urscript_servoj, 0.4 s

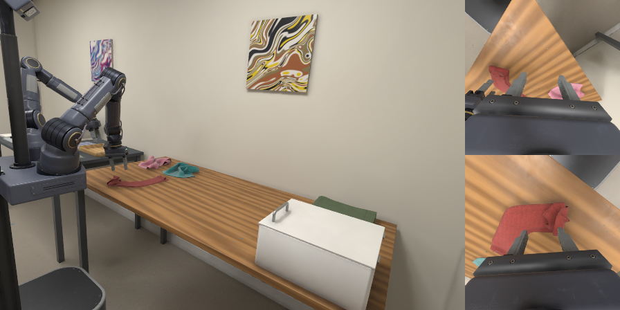R joints -26 52 4 111 -52 37 38, 398 -28 98, 10 -10 -99, -60 79 -14, 62. L joints 49 21 44 116 -35 41 -30, 421 264 212, 18 -18 -97, 71 71 0, 66. Torso joints 593. Base. Camera -351 -1351 550, 79 57 -23, 60 -80 8
servoj([-0.4553, 0.9079, 0.0650, 1.9328, -0.9108, 0.6460, 0.6639]) # right
rq_move(112) # right
servoj([0.8492, 0.3654, 0.7666, 2.0269, -0.6042, 0.7189, -0.5229]) # left
rq_move(102) # left
set_torso([0.593])
set_base([0.000, 0.000, 0.0000])

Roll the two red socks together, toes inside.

servoj([-0.5688, 0.9793, 0.0476, 1.8906, -0.8564, 0.6878, 0.8400]) # right
servoj([0.8459, 0.3654, 0.7648, 2.0281, -0.6070, 0.7187, -0.5184]) # left
set_base([0.000, 0.000, 0.0004])
